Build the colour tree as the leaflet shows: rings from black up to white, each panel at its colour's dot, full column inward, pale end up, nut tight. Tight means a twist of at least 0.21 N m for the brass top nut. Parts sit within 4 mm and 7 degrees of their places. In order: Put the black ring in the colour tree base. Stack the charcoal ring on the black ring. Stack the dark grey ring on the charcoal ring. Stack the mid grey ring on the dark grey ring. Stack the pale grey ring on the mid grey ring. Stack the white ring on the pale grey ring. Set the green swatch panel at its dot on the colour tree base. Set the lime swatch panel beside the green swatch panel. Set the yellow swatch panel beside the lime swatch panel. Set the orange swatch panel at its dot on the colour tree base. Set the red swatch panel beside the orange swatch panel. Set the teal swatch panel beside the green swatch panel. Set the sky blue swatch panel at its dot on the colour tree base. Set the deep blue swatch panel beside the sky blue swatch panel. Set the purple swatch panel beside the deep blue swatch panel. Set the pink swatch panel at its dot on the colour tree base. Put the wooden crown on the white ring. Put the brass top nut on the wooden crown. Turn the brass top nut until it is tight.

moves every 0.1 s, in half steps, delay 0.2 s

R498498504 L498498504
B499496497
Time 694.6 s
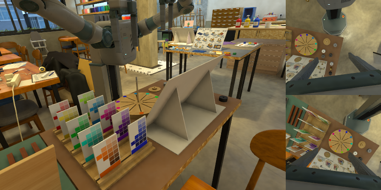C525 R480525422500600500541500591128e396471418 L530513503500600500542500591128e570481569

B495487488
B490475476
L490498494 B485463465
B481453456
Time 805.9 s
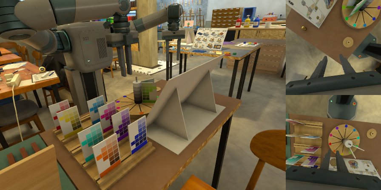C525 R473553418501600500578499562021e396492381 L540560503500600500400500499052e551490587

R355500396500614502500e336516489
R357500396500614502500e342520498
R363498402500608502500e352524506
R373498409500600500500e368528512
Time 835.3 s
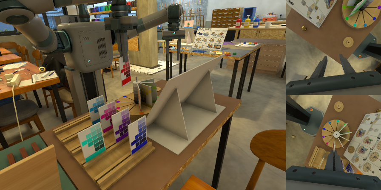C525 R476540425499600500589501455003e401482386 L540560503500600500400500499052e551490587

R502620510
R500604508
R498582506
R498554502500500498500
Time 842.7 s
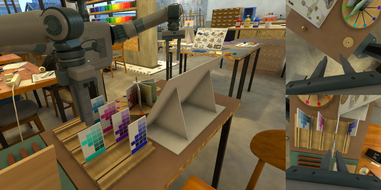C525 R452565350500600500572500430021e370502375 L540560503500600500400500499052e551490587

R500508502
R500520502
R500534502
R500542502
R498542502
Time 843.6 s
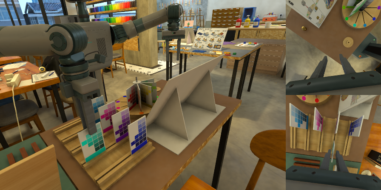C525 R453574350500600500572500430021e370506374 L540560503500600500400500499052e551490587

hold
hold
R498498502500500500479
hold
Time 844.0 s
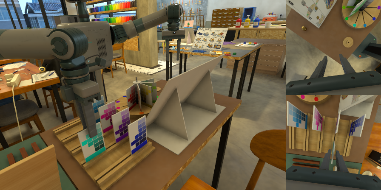C525 R453576350500600500572500430021e370507374 L540560503500600500400500499052e551490587

hold
hold
R500498500
hold
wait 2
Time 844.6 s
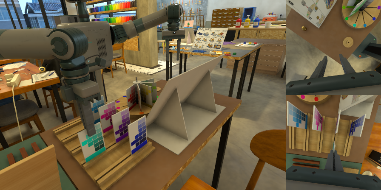C525 R453576350500600500572500430003e370507374 L540560503500600500400500499052e551490587

R498490502
R498478502
R498444504498502500500
R498410512500506500500
R497374534500520500500e500438512
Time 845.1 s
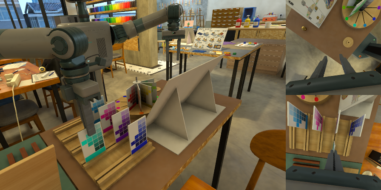C525 R453575350500600500572500430003e370507374 L540560503500600500400500499052e551490587

R494354560500538500500
R491346596500562500500
R491350624500582500500
R496372642500596500500e497398532
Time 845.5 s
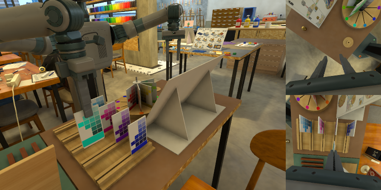C525 R452558354501600500565499424003e370498375 L540560503500600500400500499052e551490587

R502396650502602500500e503388540
R508428654502606500500e513396542
R518456654502608500500e525418537
R524478649502608500500e539432535
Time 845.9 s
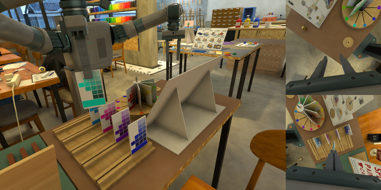C525 R452536375501600499521498402003e368483380 L540560503500600500400500499052e551490587

R536492647504610500500e553434539
R544498649504612500500
R554500651502614500500
R564500652502616500500
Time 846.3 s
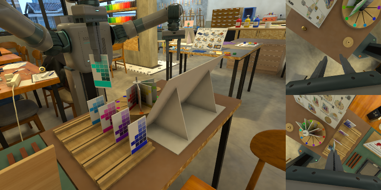C525 R456530399500600499461499408003e372470386 L540560503500600500400500499052e551490587

R578498652500620498500e608418581
R590498650500622498500e619418599
R600498645500620498500e625422613
R604500637502616498500e625436621
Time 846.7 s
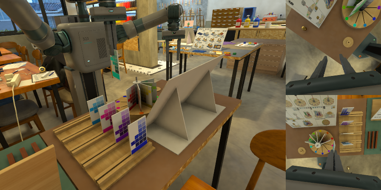C525 R466530424499600499413499451003e386457397 L540560503500600500400500499052e551490587

R597506617502604498500
R587514596502588498500
R564540566500562498500
R543572543500540498500
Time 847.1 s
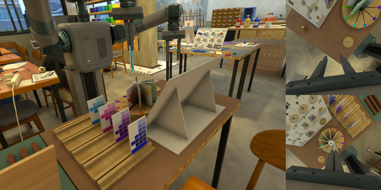C525 R483530446499600500401499515003e406445416 L540560503500600500400500499052e551490587

R521608519500522498500
R506630506
R498636496
R494628492
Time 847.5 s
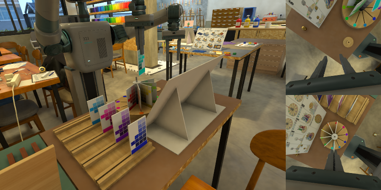C525 R492540455499600500410499543003e418445425 L540560503500600500400500499052e551490587

R494606494
R494580498
R496552498
R496530500
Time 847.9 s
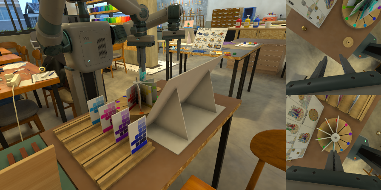C525 R492562455499600500410499544003e426452422 L540560503500600500400500499052e551490587

hold
hold
hold
hold
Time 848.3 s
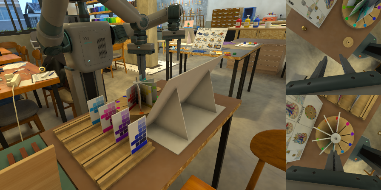C525 R492569454499600500410500544003e429455422 L540560503500600500400500499052e551490587

hold
hold
R496498498
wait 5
R498500502
R498504502
R498508502
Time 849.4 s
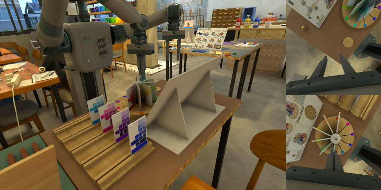C525 R492569454499600500410500544003e429455422 L540560503500600500400500499052e551490587

R496510500
R496512500
R496512500
R498512500
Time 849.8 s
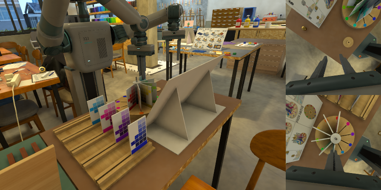C525 R492571454499600500410500544003e429455422 L540560503500600500400500499052e551490587

R498510500
R498510500
R496510500
R496512500
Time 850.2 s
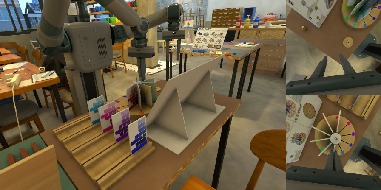C525 R492573454499600500410500544003e430456422 L540560503500600500400500499052e551490587

R496510500
hold
hold
hold
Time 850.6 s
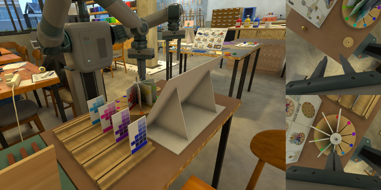C525 R492575454500600500410500544003e431457422 L540560503500600500400500499052e551490587

R498498500500500500515
hold
hold
hold
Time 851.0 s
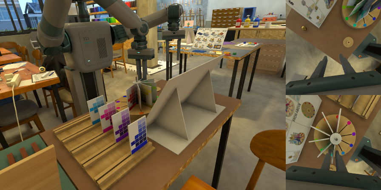C525 R492575454500600500410500544018e431457422 L540560503500600500400500499052e551490587

hold
R496492500
R496480500
R492452496500494500500
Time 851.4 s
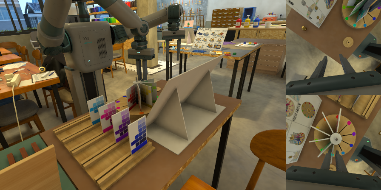C525 R492575454499600500410500544018e431457422 L540560503500600500400500499052e551490587

R488424490500486500500
R475408475500464500500
R463408461500442500500
R446430443500416500500
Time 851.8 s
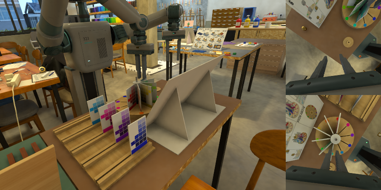C525 R491567454499600500408500540018e428455421 L540560503500600500400500499052e551490587

R434458432500398500503
R426480422500384500500
R424492418500376502500
R424496416500374502500e412558412
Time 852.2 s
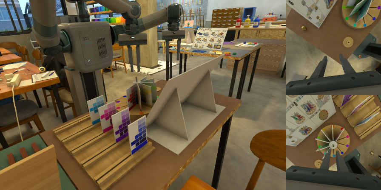C525 R483556445500600500400500494021e415454411 L540560503500600500400500499052e551490587

R422500418500372502500e410560420
R422500418500372500500e404560427
R420500418500372500500e402562433
R420498416500372500500e400562441
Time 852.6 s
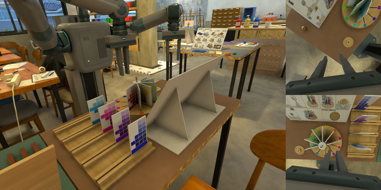C525 R471556431500600500429500430021e400463396 L540560503500600500400500499052e551490587

R422498416498374500500e401562449
R422500418498374500500e403562457
R424500420498376500500e405560465
R428500426500384502500e413554472
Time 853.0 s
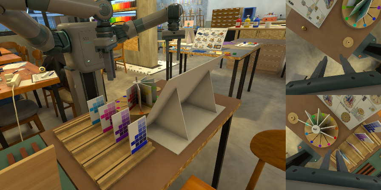C525 R458556417501600500494500400021e382473386 L540560503500600500400500499052e551490588

R436500434500398502500
R451510449500420502500
R465522463498440500500
R477536479498464500500
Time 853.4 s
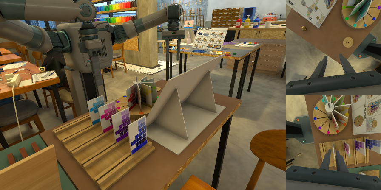C525 R447556405501600500554500416021e367482380 L540560503500600500400500499052e551490587

R488546490498480500500
R494540496
R496528500
R498514500
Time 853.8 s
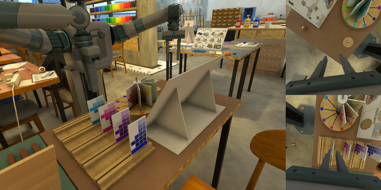C525 R443562401501600500571499430021e361488378 L540560503500600500400500499052e551490587

hold
hold
hold
hold
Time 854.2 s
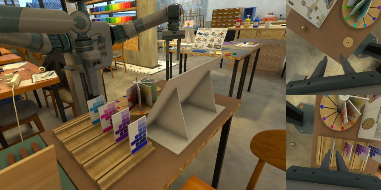C525 R443565401501600500571499430021e361490378 L540560503500600500400500499052e551490587

hold
hold
R500498502
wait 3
R498510502
R498520504
R496534504e508512496
R498542502e510512496
